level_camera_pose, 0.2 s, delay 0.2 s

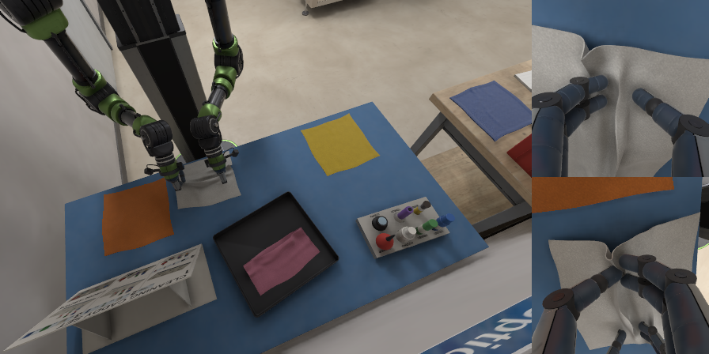R -353 866 443, -2 100 5, -22 -5 97, 0, tips 0 -7 143, 12 7 145, -12 7 145. L -201 901 489, -1 100 1, 36 1 -93, 25, tips 0 21 145, 12 -21 147, -12 -21 147. Base. Camera 1738, -2 88 47, 100 3 0
R412716361498600505478495597000t500500500i500500500m500500500 L450725372499600501536501407025t500500500i500500500m500500500 B500500500

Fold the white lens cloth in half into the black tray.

Rt500503499i500497499m500498499 L450726373499600501536502407010t500492498i500508498m500507498
